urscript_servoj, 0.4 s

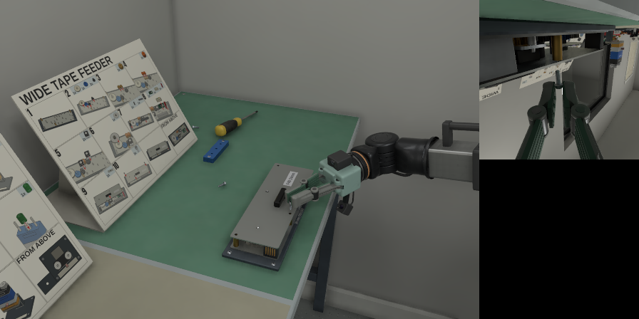R joints 20 76 62 64 86 -69 78, 725 -24 72, 63 76 -15, -77 64 0, 8. Torso joints 580. Base. Camera 578 673 561, 30 -81 -50, -94 -35 0
servoj([0.3554, 1.3230, 0.062, 0.064, 1.4991, -1.2126, 1.3585])
rq_move(235)
set_torso([0.580])
set_base([0.000, 0.000, 0.0000])

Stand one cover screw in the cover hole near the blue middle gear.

servoj([0.3552, 1.3168, 0.063, 0.064, 1.5007, -1.2132, 1.3614])
rq_move(255)
